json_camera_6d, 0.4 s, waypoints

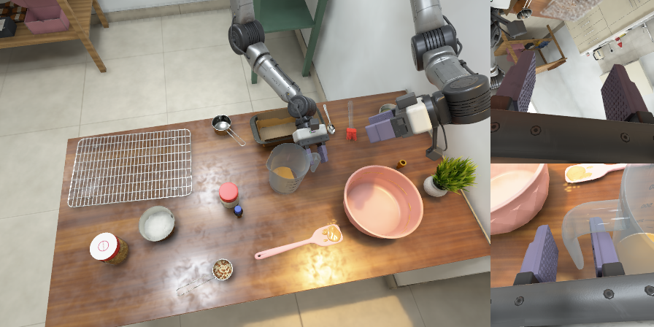R 222 -10 900, 24 96 -11, -96 22 -15, 36. L 293 -79 655, -80 25 54, -44 37 -82, 70. Base. Camera 896, -1 -45 -89
{"right": {"position": [0.222, -0.010, 0.900], "rotation": [0.122, -0.142, -0.982, -0.963, 0.223, -0.151], "gripper": 0.036}, "left": {"position": [0.293, -0.079, 0.655], "rotation": [0.409, 0.893, 0.186, -0.437, 0.370, -0.820], "gripper": 0.070}, "base": [0.000, 0.000, 0.000]}

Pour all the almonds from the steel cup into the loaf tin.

{"right": {"position": [0.218, -0.024, 0.902], "rotation": [0.122, -0.142, -0.982, -0.963, 0.223, -0.151], "gripper": 0.036}, "left": {"position": [0.293, -0.080, 0.655], "rotation": [0.409, 0.893, 0.186, -0.437, 0.370, -0.820], "gripper": 0.070}, "base": [0.000, 0.000, 0.000]}
